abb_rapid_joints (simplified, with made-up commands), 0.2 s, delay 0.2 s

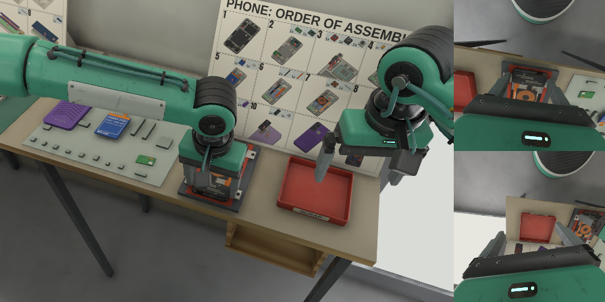R joints 146 76 -126 123 -70 100 -136, 420 -398 165, 0 0 -100, 0 100 0, 110. L joints 105 -5 -103 88 106 -76 72, 480 -166 33, 0 0 -100, 30 95 0, 80. Torso joints 527. Camera 97 -178 594, 64 -2 -77, 2 -100 5
T_ROB_R: MoveAbsJ [145.9,76.4,-125.9,122.7,-70.1,99.5,-136.0], v10, fine, tool0;
T_ROB_R: g_MoveTo 110.0;
T_ROB_L: MoveAbsJ [105.3,-4.7,-103.1,88.5,105.9,-76.4,72.2], v10, fine, tool0;
T_ROB_L: g_MoveTo 80.1;
Set_torso [527.3];

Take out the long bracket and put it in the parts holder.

T_ROB_L: MoveAbsJ [105.1,-4.8,-103.2,88.2,105.9,-76.5,72.0], v10, fine, tool0;
T_ROB_L: g_MoveTo 40.1;
